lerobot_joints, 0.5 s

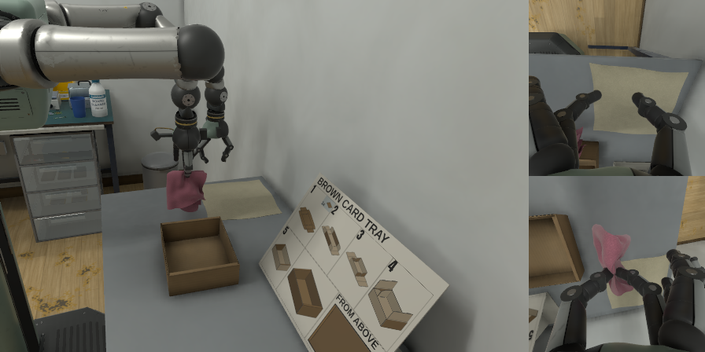R joints 96 24 -107 113 -69 -1 94, 448 -50 175, 2 11 -99, 10 99 11, 1, tips 0 -14 145, 23 77 145, 0 5 146, -23 77 145. L joints 97 17 -123 79 -60 12 -31, 592 132 116, 0 0 -100, 100 -7 0, 45, tips 0 32 145, 23 -102 129, 0 -30 146, -23 -102 129. Torso joints 797. Base. Camera 228 -1029 670, 39 80 -45, 91 -40 8
{"right_j1.pos": 96.3, "right_j2.pos": 24.5, "right_j3.pos": -106.6, "right_j4.pos": 113.0, "right_j5.pos": -68.7, "right_j6.pos": -1.0, "right_j7.pos": 93.6, "right_grip.pos": 1, "right_thumb_x.pos": 0.0, "right_thumb_y.pos": -14.1, "right_thumb_z.pos": 144.9, "right_index_x.pos": 23.0, "right_index_y.pos": 77.0, "right_index_z.pos": 145.2, "right_middle_x.pos": 0.0, "right_middle_y.pos": 4.7, "right_middle_z.pos": 146.4, "right_ring_x.pos": -23.0, "right_ring_y.pos": 77.2, "right_ring_z.pos": 145.3, "left_j1.pos": 97.1, "left_j2.pos": 17.4, "left_j3.pos": -123.4, "left_j4.pos": 79.3, "left_j5.pos": -60.2, "left_j6.pos": 12.0, "left_j7.pos": -31.1, "left_grip.pos": 36, "left_thumb_x.pos": 0.0, "left_thumb_y.pos": 32.1, "left_thumb_z.pos": 145.0, "left_index_x.pos": 23.0, "left_index_y.pos": -102.3, "left_index_z.pos": 129.4, "left_middle_x.pos": 0.0, "left_middle_y.pos": -30.5, "left_middle_z.pos": 146.5, "left_ring_x.pos": -23.0, "left_ring_y.pos": -102.5, "left_ring_z.pos": 129.3, "t1.pos": 797.4, "forward.pos": 0.0, "left.pos": 0.0, "turn_left.pos": 0.0}

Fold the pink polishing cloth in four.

{"right_j1.pos": 96.1, "right_j2.pos": 25.5, "right_j3.pos": -106.8, "right_j4.pos": 113.5, "right_j5.pos": -68.4, "right_j6.pos": -1.4, "right_j7.pos": 93.1, "right_grip.pos": 0, "right_thumb_x.pos": 0.0, "right_thumb_y.pos": -6.5, "right_thumb_z.pos": 142.2, "right_index_x.pos": 23.0, "right_index_y.pos": 77.1, "right_index_z.pos": 145.2, "right_middle_x.pos": 0.0, "right_middle_y.pos": -6.7, "right_middle_z.pos": 141.5, "right_ring_x.pos": -23.0, "right_ring_y.pos": 78.0, "right_ring_z.pos": 145.6, "left_j1.pos": 97.1, "left_j2.pos": 17.4, "left_j3.pos": -123.4, "left_j4.pos": 79.3, "left_j5.pos": -60.2, "left_j6.pos": 12.0, "left_j7.pos": -31.0, "left_grip.pos": 36, "left_thumb_x.pos": 0.0, "left_thumb_y.pos": 32.2, "left_thumb_z.pos": 144.9, "left_index_x.pos": 23.0, "left_index_y.pos": -102.9, "left_index_z.pos": 129.5, "left_middle_x.pos": 0.0, "left_middle_y.pos": -30.6, "left_middle_z.pos": 146.4, "left_ring_x.pos": -23.0, "left_ring_y.pos": -102.5, "left_ring_z.pos": 129.5, "t1.pos": 797.3, "forward.pos": 0.0, "left.pos": 0.0, "turn_left.pos": 0.0}
